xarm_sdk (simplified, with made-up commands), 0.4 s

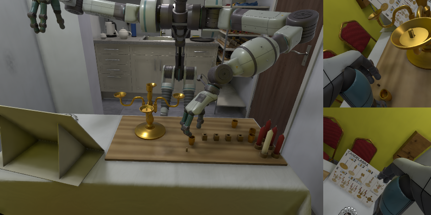R 605 -509 486, 0 0 -100, 100 0 0, 119, tips 21 -14 152, 30 130 154, 6 130 155. L 691 125 98, 0 0 -100, -79 62 0, 55, tips 21 -20 153, 34 -95 154, 9 -96 154. Base. Camera 1419 96 565, -88 -14 -46, -16 99 1
right.set_servo_cartesian([604.7, -508.9, 486.3, -179.9, 0.0, 90.0])
right.set_gripper_position(850)
right.move_thumb(21.3, -13.6, 151.9)
right.move_index(30.0, 129.6, 153.6)
right.move_middle(5.7, 130.3, 154.5)
left.set_servo_cartesian([691.5, 125.5, 98.4, 179.8, 0.1, -128.1])
left.set_gripper_position(394)
left.move_thumb(21.3, -20.1, 152.9)
left.move_index(33.9, -95.4, 154.4)
left.move_middle(9.5, -96.0, 154.1)
base.move(0.0, 0.0, 0.0)

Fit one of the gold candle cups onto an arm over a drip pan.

right.set_servo_cartesian([604.3, -509.4, 486.1, -179.9, 0.0, 90.0])
right.move_index(30.0, 129.5, 153.6)
right.move_middle(5.7, 130.2, 154.5)
left.set_servo_cartesian([691.1, 124.0, 88.4, 180.1, 0.3, -128.1])
left.set_gripper_position(396)
left.move_thumb(21.2, -20.7, 152.8)
left.move_index(33.8, -95.7, 154.6)
left.move_middle(9.0, -95.7, 154.1)
base.move(0.1, 0.1, 0.0)
